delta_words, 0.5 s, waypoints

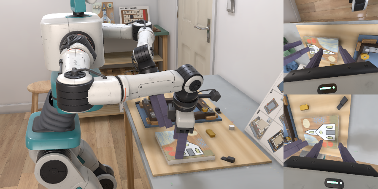R 102 507 951, -6 94 34, -2 33 -94, 70. L 70 504 1108, 28 91 -30, -24 37 90, 70. Base. Camera 1350, -1 33 94, 100 3 0

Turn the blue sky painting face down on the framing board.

R right 1 down 24 away 2 tipaway 0 L down 23 near 1 tipaway 0 B499500500
